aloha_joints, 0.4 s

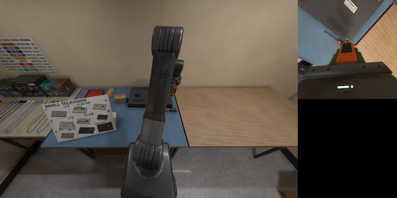R joints 15 42 76 0 62 -57, 567 -205 209, 0 -1 -100, 68 -74 0, 42. Torso joints 513. Base. Head 0 45. Camera -88 0 757, 71 0 -71, 0 -100 0
[0.262, 0.729, 1.334, -0.008, 1.079, -1.001, 0.38, 0.513, 0.000, 0.000, 0.000, 0.001, 0.785]

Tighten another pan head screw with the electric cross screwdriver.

[0.264, 0.740, 1.340, -0.002, 1.064, -1.004, 0.29, 0.512, 0.000, 0.000, 0.000, 0.001, 0.785]
